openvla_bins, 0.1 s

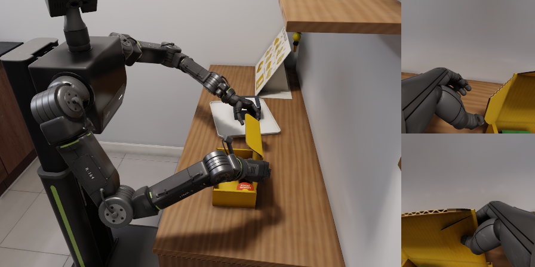R 182 98 993, 23 5 97, 96 14 -24, 0, tips 11 33 102, 17 46 104, 2 47 105, -10 49 100, -22 41 90. L 186 -47 1207, 21 95 -24, -97 18 -13, 46, tips 13 -10 105, 17 -70 105, 3 -69 105, -10 -69 102, -23 -70 91. Base. Camera 801, -2 -83 -56

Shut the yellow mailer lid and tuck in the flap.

128 128 128 128 128 128 0 128 128 128 128 128 128 128 128 128 128 128 128 128 128 128 135 132 124 131 137 138 147 128 128 128 128 128 128 128 128 128 128 128 128 128 128 128 128 128 128
